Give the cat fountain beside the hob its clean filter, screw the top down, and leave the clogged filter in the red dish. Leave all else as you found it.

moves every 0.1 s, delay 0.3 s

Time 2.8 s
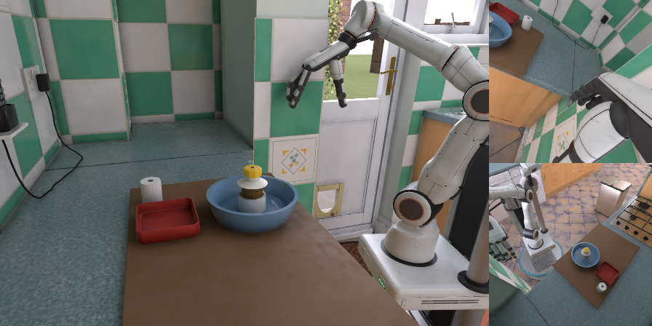C521 R561549516501600501400501497136t521485675i530648677m506649678r482650673l460647646e657535459

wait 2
Ri501500500m501500500r500485502l500497502
Ri503500500m502500500r501441491l502469509
Rm503500500r502417458l509424494
Ri502501500r503433425l510416454
Rr502472437l506449436
Rr501496469l501488453
Rr501500493l500501482
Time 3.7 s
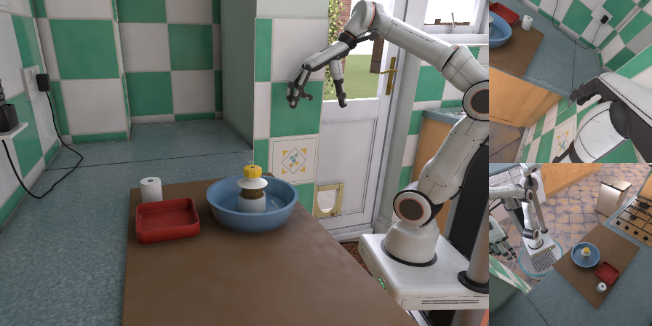C521 R561549516501600501400501497136t521485675i533648677m508649678r484571644l467584648e657535459

Rr501500497l500502494
Rr500500498l501501496 B501504498
B505515491
Rl501500498 B510529483
B515541477
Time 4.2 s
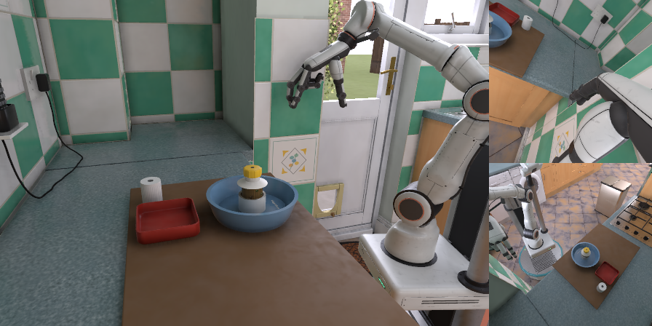C521 R561549516501600501400501497136t521484675i533648677m509649678r486557595l469555587e657535459

B518549471
B520553468
B519552469
B518550471
B515541475
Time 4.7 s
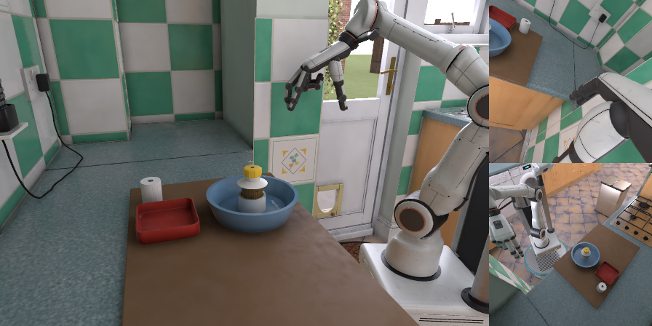C521 R557549503500600500400500505136t521484675i533648677m509649678r486557594l470555585e650535442

B511529482
B506516490
hold
hold
hold
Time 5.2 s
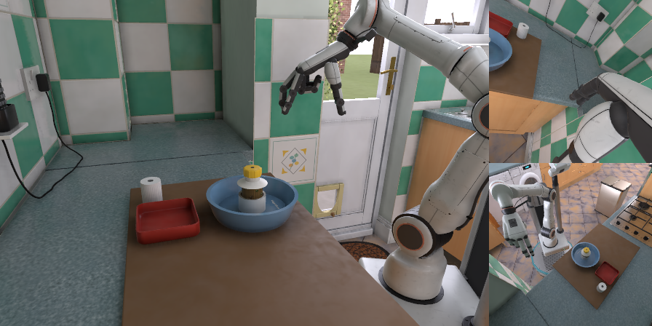C521 R552549490501600501401501514136t521484675i533648677m509649678r486557594l470555585e637535418

hold
hold
R500499500
R500496500e500496500
R500491500e500491500
R500487501e500486500
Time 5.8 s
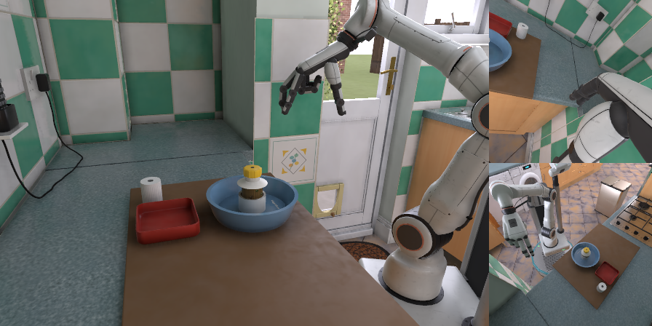C521 R552549490501600501401501514136t521484675i533648677m509649678r486557594l470555585e637535417

R500483501e500483500
R500479500e500480500
R500476500e499479501
R500475500e499478502
R500477501e499479501
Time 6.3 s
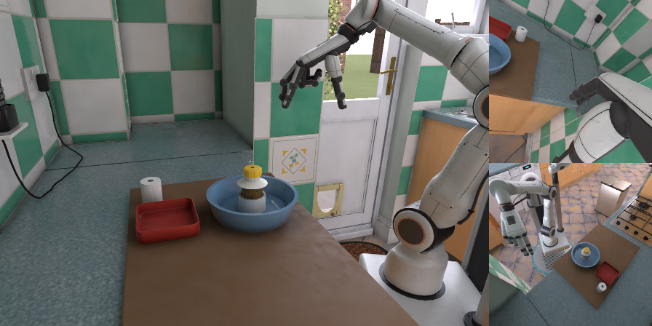C521 R552543490501600501401501514136t521484675i533648677m509649678r486557594l470555585e636530417

R500479500e500479500
R500479500e500479500
R500480500e500480500
R500479501e500480500
R500481500e500480500
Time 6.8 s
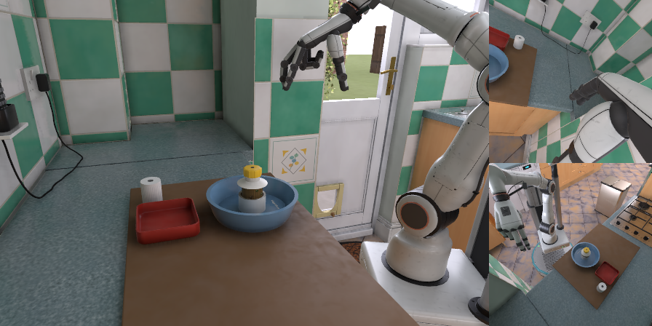C521 R552530490501600501401501514136t521484675i533648677m509649678r486557594l470555585e636518417

R500479500e500480500
R500480500e500480500
R500481501e500480500
R500481500e500480499
R500479500e500480500
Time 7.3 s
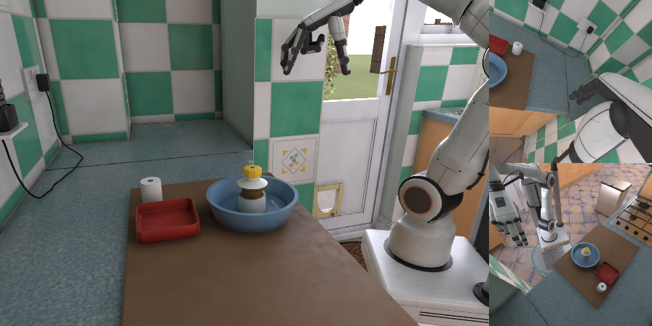C521 R552519490501600501401501514136t521484675i533648677m509649678r486557594l470555585e636507417

R500480500e500480500
R500480501e500480500
R500479500e500479500
R500479500e500479500
R500480500e500479500
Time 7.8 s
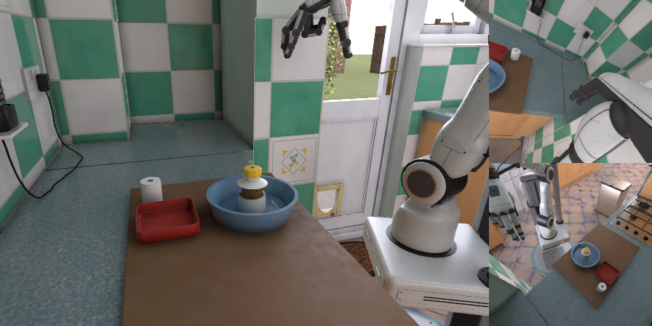C521 R552508490501600501401501514136t521484675i533648677m509649678r486557594l470555585e636496417

R500481500e500480499
R500479500e500479500
R500479501e500479500
R500478501e500479500
R500479500e500479500
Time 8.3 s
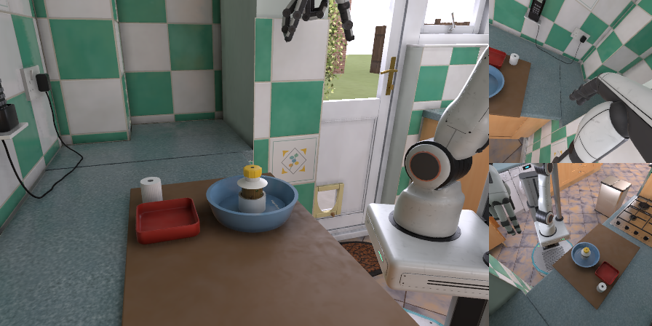C521 R552496490501600501401501514136t521484675i533648677m509649678r486557594l470555585e636484417

R500481500e501480499
R500483500e501480498
R500487500e502482498
R500491500e501488499
hold
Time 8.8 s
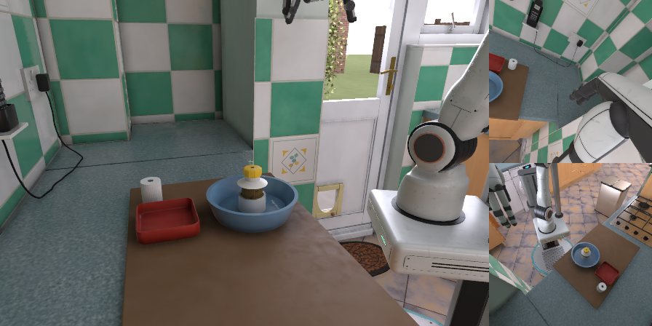C521 R552485490501600501401501514136t521484675i533648677m509649678r486557594l470555585e636473417

hold
R490499502499504501500t500502501i501498501m500498500
R478499505499508501500t500507502i501492501m500493500
R465501506500513500500t500512501i500488500m500488500
R457502505500517500500t500513501i500489500m500488500
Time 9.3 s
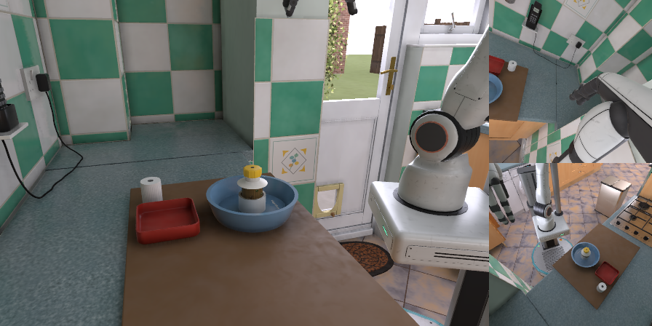C521 R552481490501600501401501514136t521484675i533648677m509649678r486557594l470555585e637468417

R455502501500518501500i500490500m500488500
R454503497501518502500i500488500m500488500
R458504492501518502500i500489500m500488500
R463505487501518502500t500502498i500490500m500488500
R466507481500519501500t500508499i500489500m500488500
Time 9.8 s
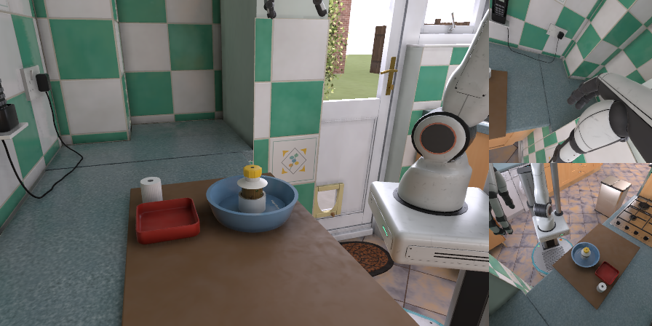C521 R533482492501600499408502539112t521499679i534632678m509634678r486557594l470555585e636466427

R471508478500518501500t500510500i500489500m500488500
R475509475501518501500t500511500i500488500m500488500
R479510473500518501500t500511500i500495500m500490500
R483511471500519501500t500511500i500494500m500495500
R487513470499519500500t500511500m500497500
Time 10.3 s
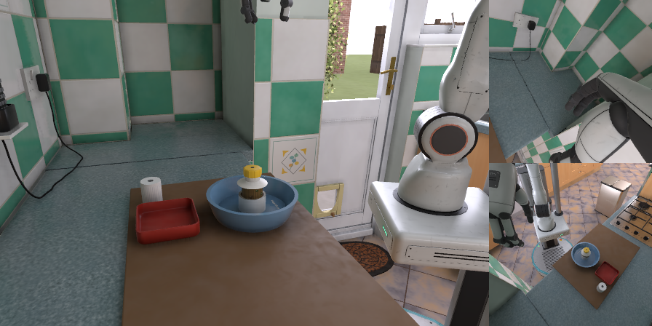C521 R514486484501600500427501568084t522508677i534613678m509613678r486557594l470555585e631464436

R491514469499518499500t500511500
R494515469499518499500t500503499i500497499m500497499r500500499
R496517467499518499500t501513498i499492498m500493498r500501496l500501497
R499518468499518499500t500503500i500501500m500501500r500501500l501500500
R502519468499518499500t500508499i500498500m500498500r500500499l500500499
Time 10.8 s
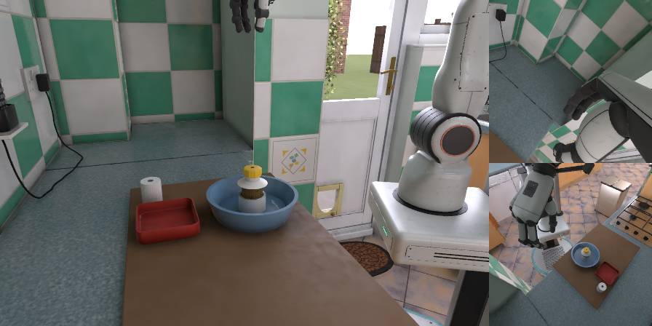C521 R505492468499600501456499590057t522525677i534604678m509603678r486557594l470555585e622464439

R505520469498518499500t499497501i501504501m500504501r500500502l500499502
R506521470498518499500
R506522471498518498500
R507524472498518498500t500498500i500501500
R507526473499519498500
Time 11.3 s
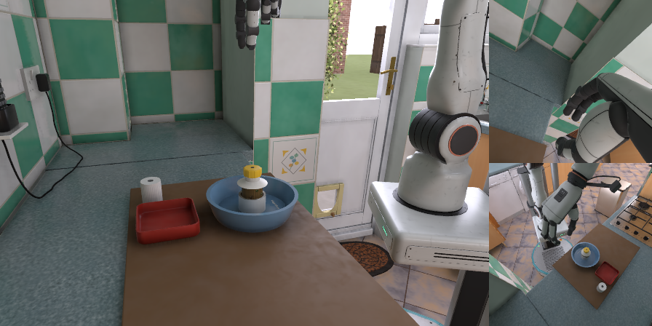C521 R504502450498600501489498599045t522534676i534600678m509600677r486557592l470556584e612464437

R506526474499519498500
R505527475498518498500
R505528477498518499500
R505528478498519499500
R504530477498519499500
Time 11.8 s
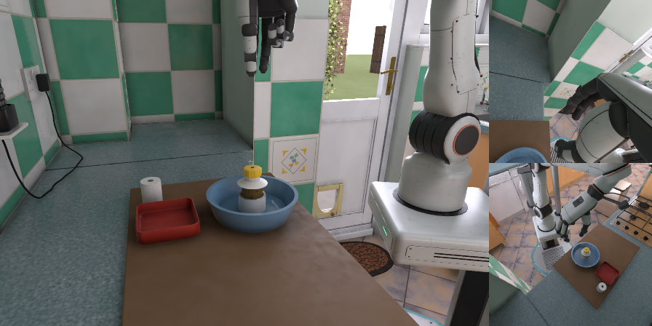C521 R507515434499600502525499597052t521530676i534603678m509603678r486557594l469555585e602466433

R502531478498519499500
R500533479498519499500
R499533480498518499500
R498533481499518499500
R497530482499517499500
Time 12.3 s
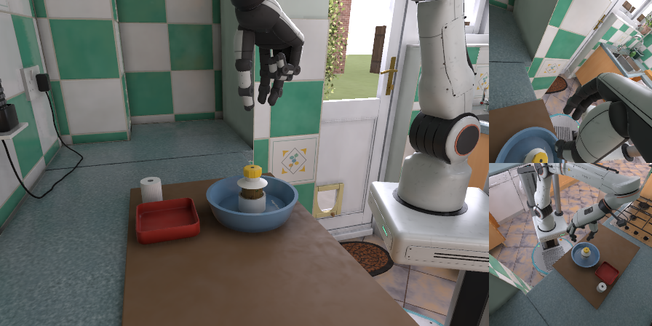C521 R509531421499600501557499582052t521530676i534603678m509603678r486557594l469555585e591469428

R497524486498513500500
R498517490498509500500
R500507496
R500501500
hold
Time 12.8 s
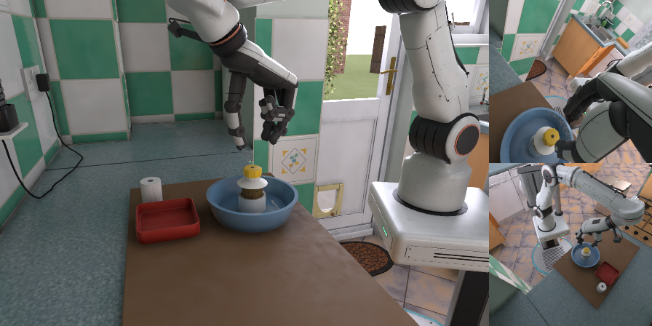C521 R507548410500600502580498560052t521530676i534603678m509603678r486557594l469555585e580475423

hold
hold
hold
R502498502
R502498503
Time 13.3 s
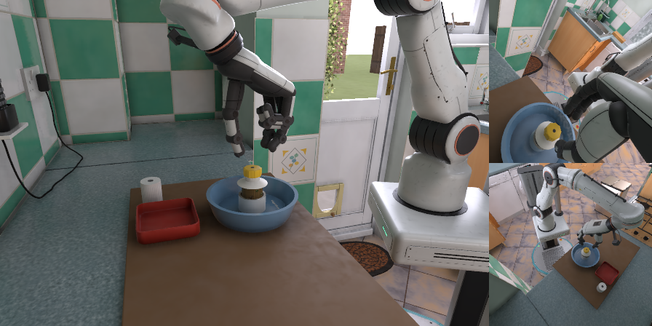C521 R507550409500600501582499558052t521530676i534603678m509603678r486557594l469555585e578476422

hold
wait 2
R501505502500504500500t500502500i500499500
R500511503500509500500t500506500i499497500m500498500r500500498l501501498
R499518504500511500500t500502500i500499500m500499500r500499500l501500499
R498522504499511501500t500501500i500498500m500498500r500500501
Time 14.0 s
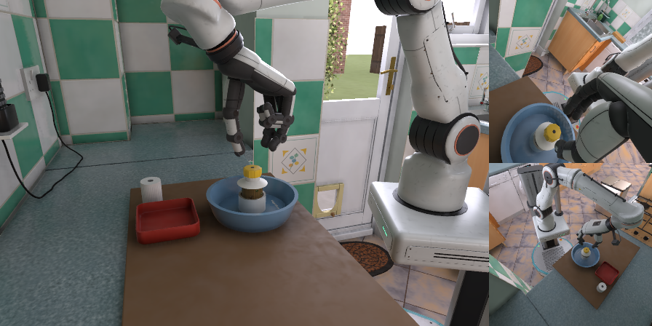C521 R507550409500600500582499558052t521530676i534603678m509603678r486557594l469555585e579476423

R499522503499507501500t500505500i500493500m500493500l500500501
R501518502t500511500i500488500m500489500
R502509501t500506500i500493500m500493500
Rt500508498i500496499m500497499r500500498l500500499
R502499501t502519494i499492497m500493497r500500496l501500496
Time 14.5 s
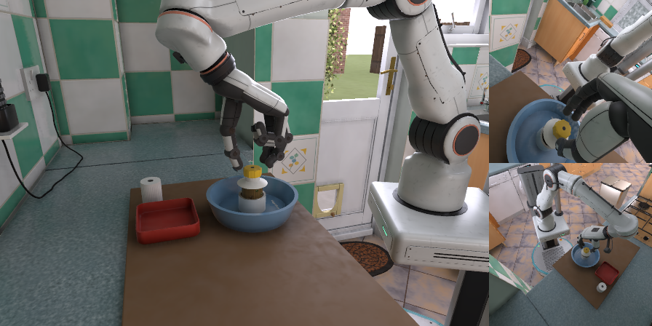C521 R506560411500600501590500543044t521534677i534599678m509600678r486557594l470555584e575478424

Rt503532489i498486495m500487494r500500496
R502499501500499500500t503534488i498485495m500488495r500500496l501501496
R502500501500492500500t503534488i497483495m499487495r500500496l501501496
R502502501500482500500r500500496
R502502502500468500500r500501496l500501497
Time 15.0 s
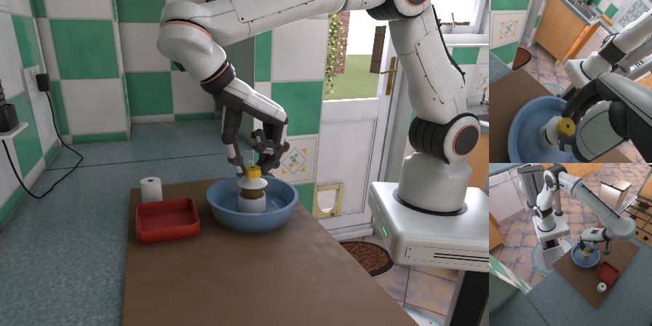C521 R506563411500600500590500543027t522542676i534591677m509590676r486557590l470556581e574478423

R502502502501454500500r500501496l500501497
R501502502501448501500
R501502502501447501500t494533488i498481494m501490496r499501496l500501497
R500502502501447500500
R501502501501446500500
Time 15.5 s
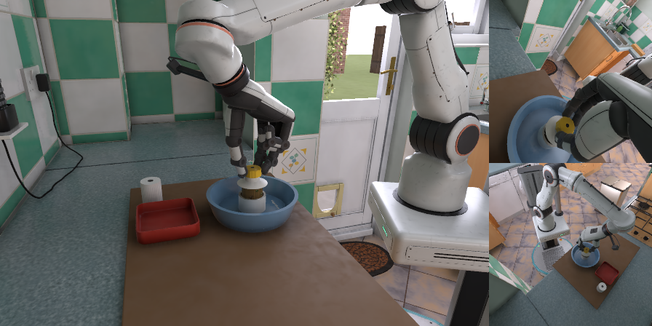C521 R506563410500600500563500578026t528543676i533592678m507588676r486558584l470558576e582474422

R501501501500448500500t500532489i498484495r500502499l500501499
R502500501500448501500
R502500501500448501500
R501500501500449501500t502530490r499502499
R501499501499455501500
